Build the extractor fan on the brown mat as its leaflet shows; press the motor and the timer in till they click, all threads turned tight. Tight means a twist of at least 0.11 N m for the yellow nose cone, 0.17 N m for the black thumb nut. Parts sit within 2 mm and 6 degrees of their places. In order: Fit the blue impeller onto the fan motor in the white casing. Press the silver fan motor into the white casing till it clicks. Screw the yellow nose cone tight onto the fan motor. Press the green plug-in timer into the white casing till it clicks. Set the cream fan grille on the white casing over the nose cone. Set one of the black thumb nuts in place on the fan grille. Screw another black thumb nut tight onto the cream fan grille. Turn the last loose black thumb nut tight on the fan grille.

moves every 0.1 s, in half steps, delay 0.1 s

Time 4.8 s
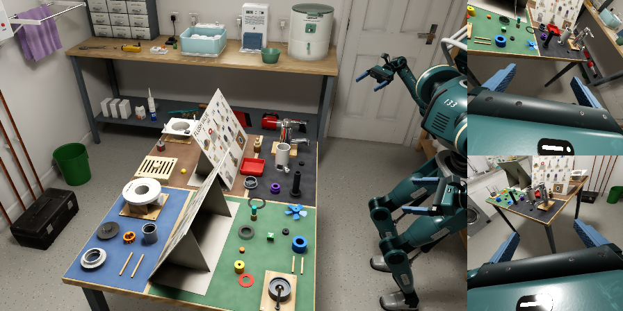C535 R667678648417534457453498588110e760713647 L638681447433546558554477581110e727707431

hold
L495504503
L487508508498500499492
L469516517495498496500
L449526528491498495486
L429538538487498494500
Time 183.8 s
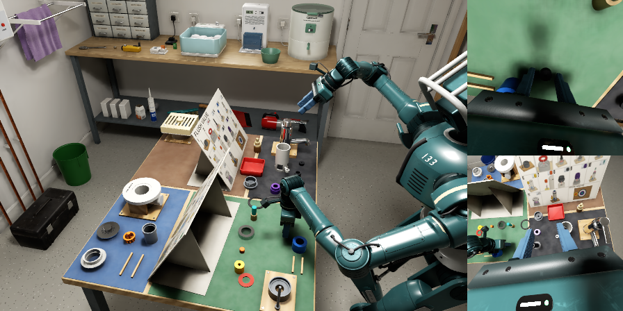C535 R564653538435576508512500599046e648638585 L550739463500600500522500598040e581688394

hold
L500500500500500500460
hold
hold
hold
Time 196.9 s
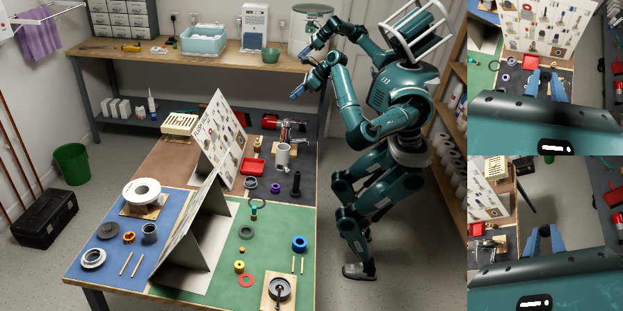C535 R587652679435575510515500599022e670638725 L561652563437575518528500596021e612654492

B501487521
B501485524
B500483528
B500481532
B501479536
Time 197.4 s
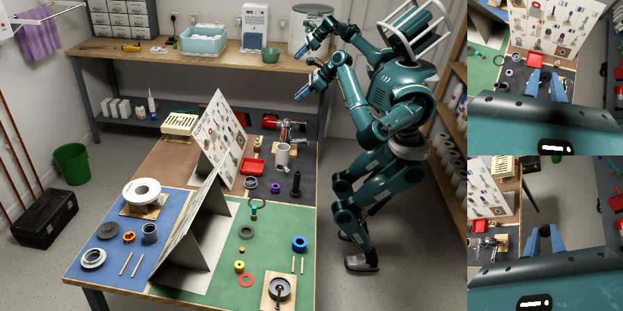C535 R581652677434575504506500600022e658638731 L566652558435575512519500598021e624654493

B501476539
B501474542
B501473545
B501471548
B501470550
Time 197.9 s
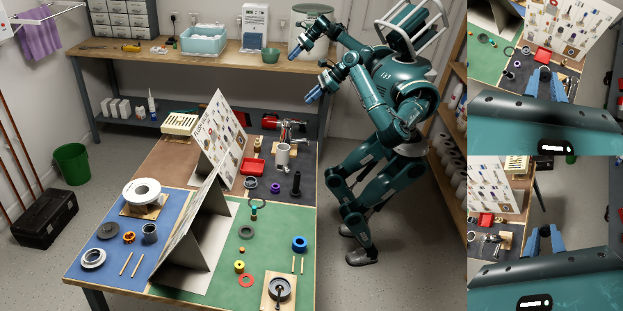C535 R571652671434575493489500599022e638638737 L576652552434575501503500600021e644654497

B502468553
B502466556
B502465558
B502464559
B502463561
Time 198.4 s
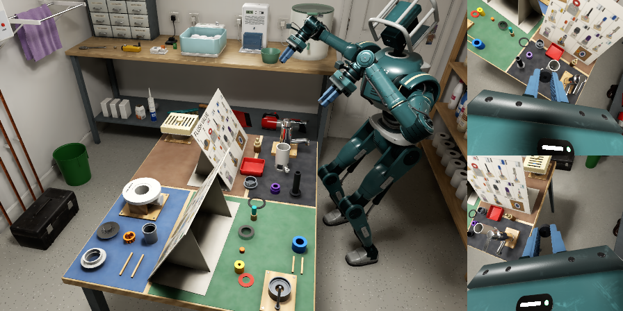C535 R560652661437575479468500595022e610638740 L589652546435575487481500598021e668654507

B502463563
B502462564
B502461564
B502461565
B503461564
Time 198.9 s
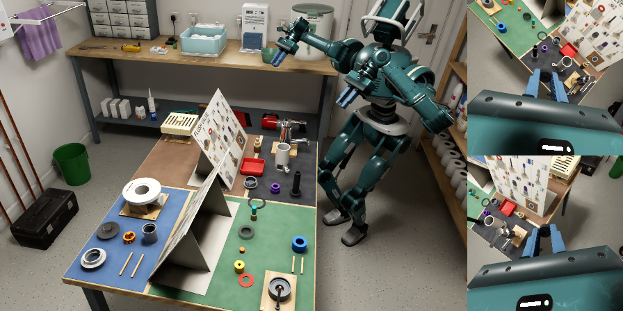C535 R549652648445575464446500584022e579638736 L607652543440575472458500591021e693654524

B503461564
B502461565
B502462564
B502463563
B502463562
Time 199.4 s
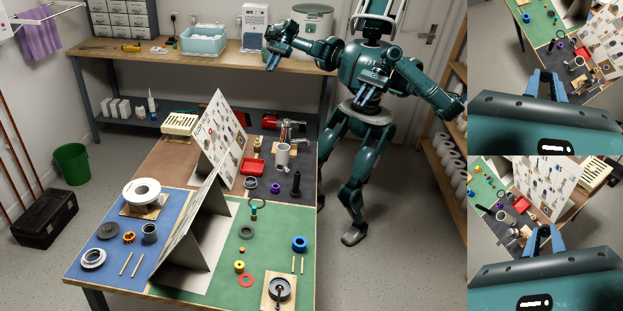C535 R543652631455575452427500568022e550638725 L624652544449575458437500577021e712654547

B502463560
B502464559
B502466557
B502467556
B502468553
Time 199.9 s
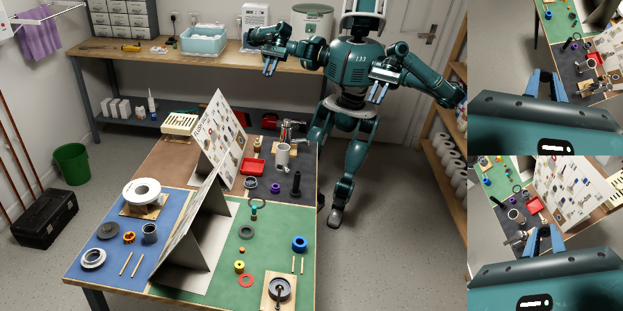C535 R540652615467575443413500550022e526638708 L640652549460575448421500561021e724654572

B501470550
B501471548
B501473544
B501475541
B501477538
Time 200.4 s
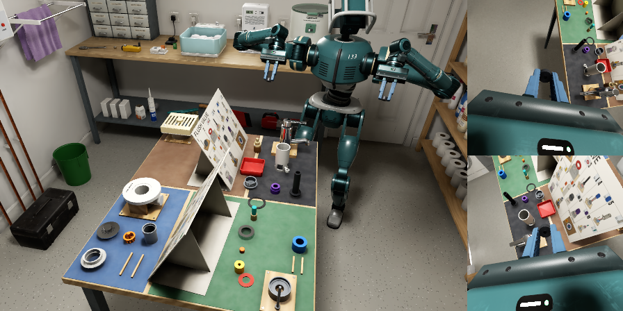C535 R541652602479575438406500533022e510638692 L651652556471575441411500545021e730654593

B501479535
B500482531
B500484527
B500486523
B500488519
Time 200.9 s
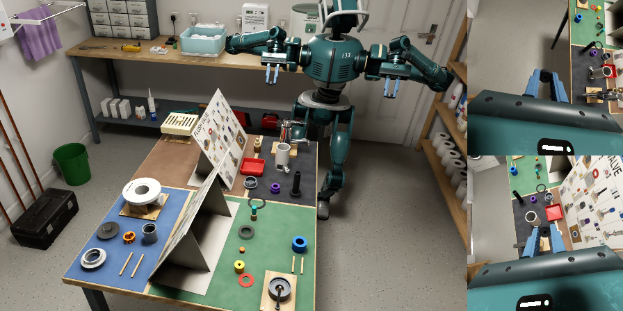C535 R543652594486575435402500521022e502638680 L658652561478575438406500534021e731654607

B500491516
B500493512
B500496507
hold
B500499500
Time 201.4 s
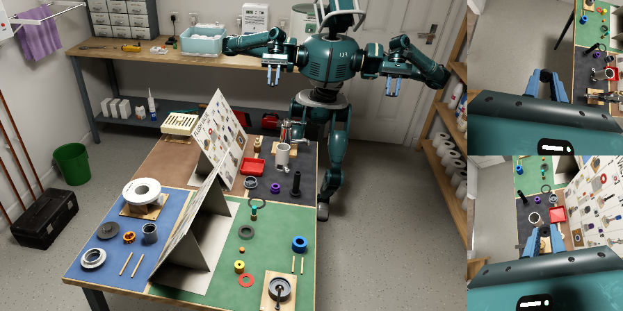C535 R544652591489575435401500516022e500638675 L660652563481575437404500529021e732654612

B500497500
B500495500
B500494500
B500492500
B500490500
